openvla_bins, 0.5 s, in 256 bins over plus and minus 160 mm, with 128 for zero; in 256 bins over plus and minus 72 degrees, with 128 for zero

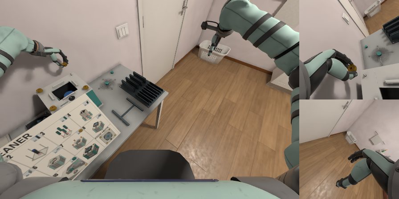R 322 -258 538, 0 60 80, 54 -67 50, 69, tips 12 -2 104, 18 80 105, 3 80 105. L -488 -203 587, 0 57 82, -18 81 -56, 18, tips 14 -23 105, 18 -55 106, 3 -53 105. Base. Head 0 52. Camera 621, 0 -57 -82

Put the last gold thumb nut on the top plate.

128 128 128 128 128 128 217 128 128 128 128 128 128 128 128 128 128 147 148 128 128 127 10 128 128 128 128 128 128 128 128 128 128 128 128 128 128
